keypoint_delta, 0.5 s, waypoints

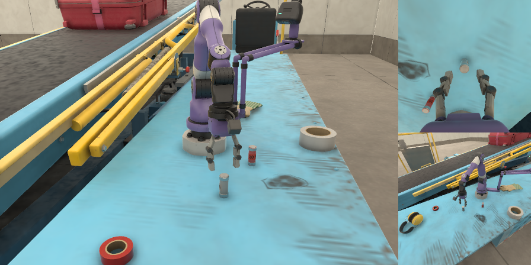R 55 347 681, 2 99 -10, -97 0 -24, 50. Camera 1186, 0 36 93, 100 1 0

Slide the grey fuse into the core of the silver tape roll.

R500539499495500498505500501
